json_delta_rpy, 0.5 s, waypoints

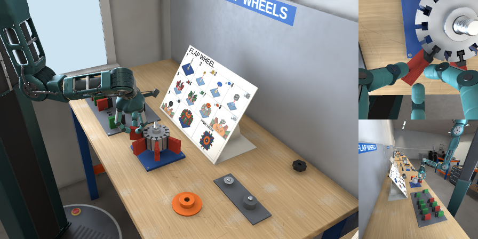R 341 146 99, -1 5 -100, 31 -95 -5, 23, tips 0 -24 152, 15 9 151, -16 9 150. Base. Camera 833 -650 765, -31 77 -56, 93 37 0

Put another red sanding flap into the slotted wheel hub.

{"arm": {"position": {"x": -64.2, "y": 65.2, "z": 21.0}, "rotation": {"roll": -1.0, "pitch": 0.1, "yaw": 10.9}, "grip": 0.27, "thumb": {"thumb_x": 0.0, "thumb_y": -5.0, "thumb_z": 0.0}, "index": {"index_x": 9.7, "index_y": 6.2, "index_z": 1.2}, "middle": {"middle_x": -7.6, "middle_y": 4.5, "middle_z": 2.5}}, "base": {"forward": 0.1, "left": 0.0, "turn_left": 0.0}}
